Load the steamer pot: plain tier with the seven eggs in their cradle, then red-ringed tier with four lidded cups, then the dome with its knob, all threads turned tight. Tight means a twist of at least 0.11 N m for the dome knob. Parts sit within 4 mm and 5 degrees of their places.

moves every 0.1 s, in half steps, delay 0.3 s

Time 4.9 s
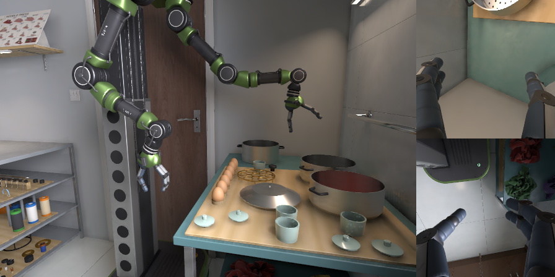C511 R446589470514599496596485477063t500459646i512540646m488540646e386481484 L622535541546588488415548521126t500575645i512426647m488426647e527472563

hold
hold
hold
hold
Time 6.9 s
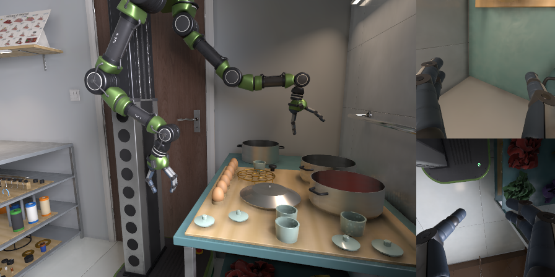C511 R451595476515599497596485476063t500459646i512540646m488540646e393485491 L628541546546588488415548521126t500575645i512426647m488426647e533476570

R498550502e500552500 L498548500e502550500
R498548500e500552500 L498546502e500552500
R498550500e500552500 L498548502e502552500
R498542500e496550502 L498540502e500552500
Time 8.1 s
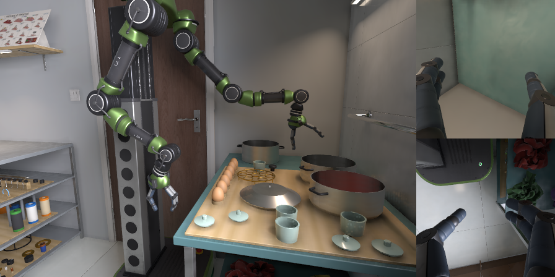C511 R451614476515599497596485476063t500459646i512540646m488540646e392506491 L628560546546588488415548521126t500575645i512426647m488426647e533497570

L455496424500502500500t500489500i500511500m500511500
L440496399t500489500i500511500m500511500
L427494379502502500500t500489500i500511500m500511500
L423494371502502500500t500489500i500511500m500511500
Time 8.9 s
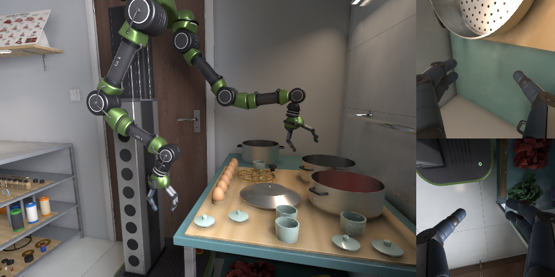C511 R451614476515599497596485476063t500459646i512540646m488540646e392506491 L614559521546588489415548523088t500553646i512448647m488448647e525501561

L450508410498504498500t500489500i500512500m500512500
L469512435t500488500i500512500m500512500
R500500502 L484510463498504498500t500488500i500512500m500512500
Lt500487500i500513500m500513500
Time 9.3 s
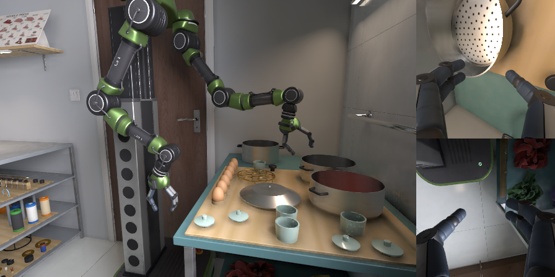C511 R451614476515599497596485476063t500459646i512540646m488540646e392506491 L600559498546588488416548524059t500538646i512463647m488463647e519502551

Lt500487500i500513500m500513500
L498498502498500500500t500496499i500503499m500503499
Lt500488496i500509497m500509497
Lt500497499i500502499m500502499
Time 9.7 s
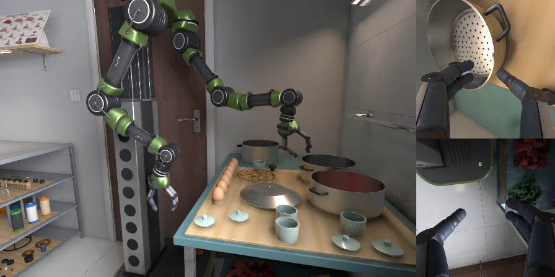C511 R451614476515599497596485476063t500459646i512540646m488540646e392506491 L598561493547587486417549525029t500523646i512477647m488477647e518501549

L500498502t500489497i500509498m500509498
Lt500484493i500513496m500513496
Lt500502501i500498501m500498501
L500498504t500497500i500503500m500503500
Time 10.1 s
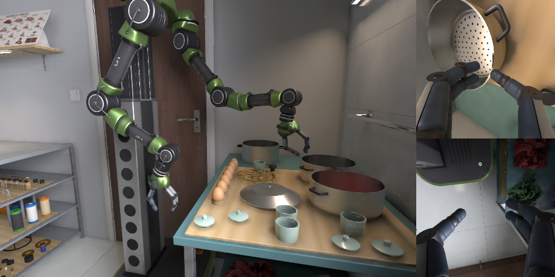C511 R451614476515599497596485476063t500459646i512540646m488540646e392506491 L598561493547587486417549525017t500516644i512483645m488483645e518501549

Lt500511505i500494503m500494503
Lt500506503
L498498502
hold
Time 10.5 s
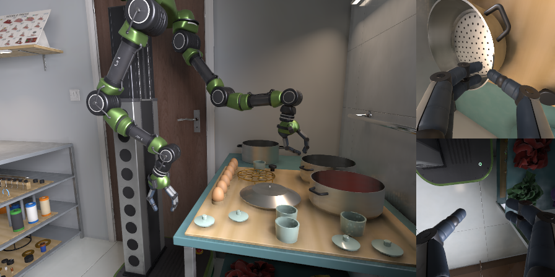C511 R451614476515599497596485476063t500459646i512540646m488540646e392506491 L599561493547587486417549525007t500511643i512487645m488487645e518501549

hold
L496502498
L494506494
L492510490
L494514490
L496538494
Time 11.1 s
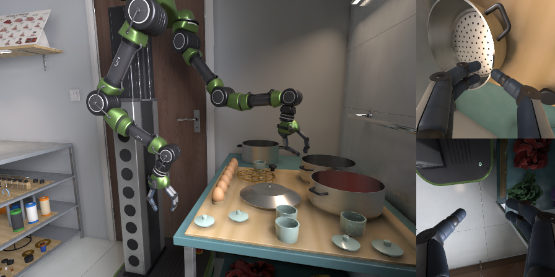C511 R451614476515599497596485476063t500459646i512540646m488540646e392506491 L599561493547587486417549525015t500517646i512484646m488484646e518501549

L496562498
L498582502
L498586502
L498572504
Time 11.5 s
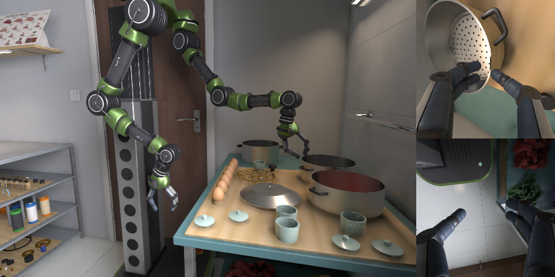C511 R451614476515599497596485476063t500459646i512540646m488540646e392506491 L598564492547587486417549525015t500517646i512484646m488484646e518501548

L498554502
L498530502
hold
hold
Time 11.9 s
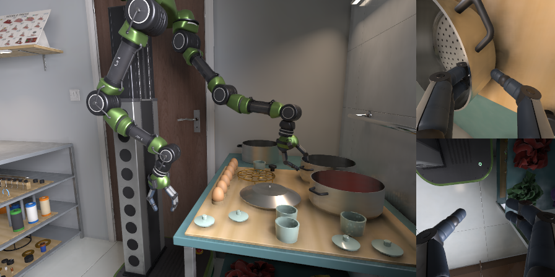C511 R451614476515599497596485476063t500459646i512540646m488540646e392506491 L598579492547587486417549525015t500517646i512484646m488484646e521498546

hold
hold
L498498502
Lt500495500i500504500m500504500
hold
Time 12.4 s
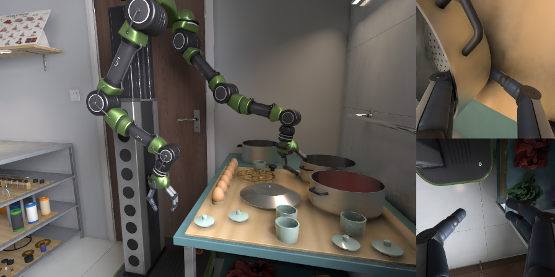C511 R451614476515599497596485476063t500459646i512540646m488540646e392506491 L598582492547587486417549525015t500517646i512484646m488484646e522497546

Lt500495500i500504500m500504500
Lt500494500i500505500m500505500
Lt500495500
Lt500494500i500499500m500505500
Lt500496497i500504498m500503498
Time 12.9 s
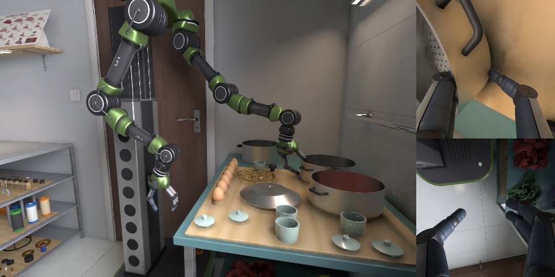C511 R451614476515599497596485476063t500459646i512540646m488540646e392506491 L598582492547587486417549525007t500512646i512488646m488488646e521497546

Lt500487493i500511495m500510495
Lt500480487i500519491m500517491
Lt500480488i500519491m500519491
L498484502500498500500i500519491m500519491
L498458506500494498500t500482490
L497434516500484498500
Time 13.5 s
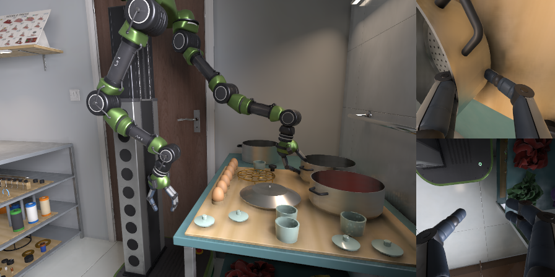C511 R451614476515599497596485476063t500459646i512540646m488540646e392506491 L598582492547587486416549525000t500505643i512490646m488491646e522497546

L495418530500466498500
L490418544500452498500
L490428550500442498500
L490440552500440496500
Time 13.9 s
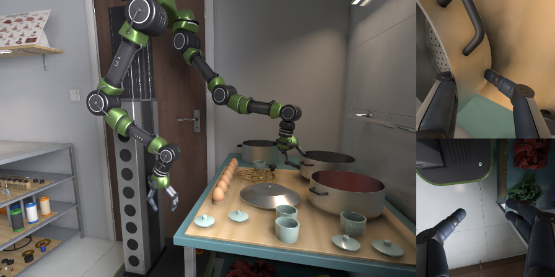C511 R451614476515599497596485476063t500459646i512540646m488540646e392506491 L597575493547588489415548521000t500505643i512491646m488491646e520499547

L492452552500438496500
L492458552500438496500
L492462552500438498500
L492466552500438498500
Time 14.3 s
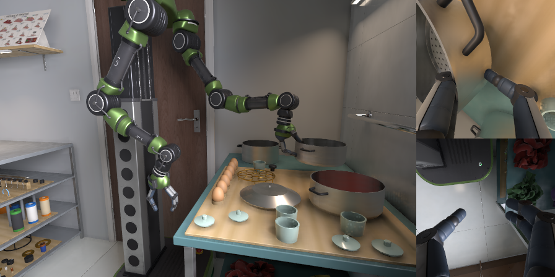C511 R451614476515599497596485476063t500459646i512540646m488540646e392506491 L596564502548588505413548492000t500505643i512491646m488491646e516504551

L492470554500438498500
L492472552502438496500
L492472552502438496500
L492476552502438498500
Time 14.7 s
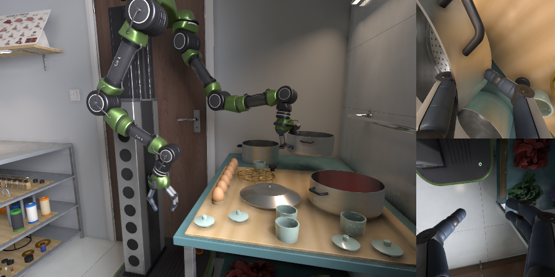C511 R451614476515599497596485476063t500459646i512540646m488540646e392506491 L595558511543588522421548461000t500505643i512491646m488491646e514506555

L492478552502438498500
L492480552502438498500
L494480554502438498500t500483491m500519490
L494482554502438498500
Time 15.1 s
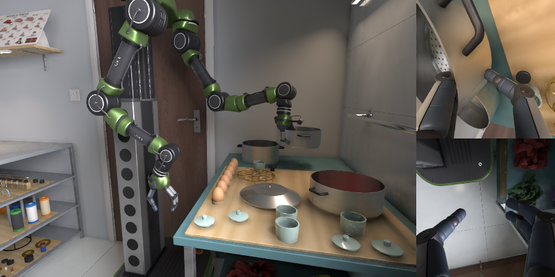C511 R451614476515599497596485476063t500459646i512540646m488540646e392506491 L593554521530588537444548432000t500505643i512491646m488491646e514508558

L494482552502438498500
L494484552502438498500
L494486552502438498500
L494490554504440498500
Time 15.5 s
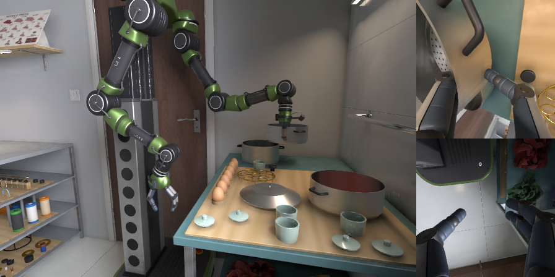C511 R451614476515599497596485476063t500459646i512540646m488540646e392506491 L592551530515588546473548417000t500505643i512491646m488491646e514508561

L494492552504440498500
L494496552504440498500
L492498554504438500500
L492504554504438500500
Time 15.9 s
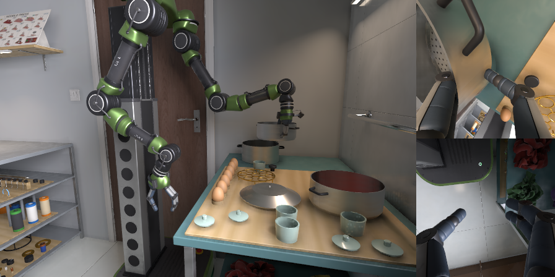C511 R451614476515599497596485476063t500459646i512540646m488540646e392506491 L591549538500588548500548412000t500505643i512491646m488491646e515509563

L494510554504438500500
L494518546504446500500
L494528538504458500500
L495528524504474500500
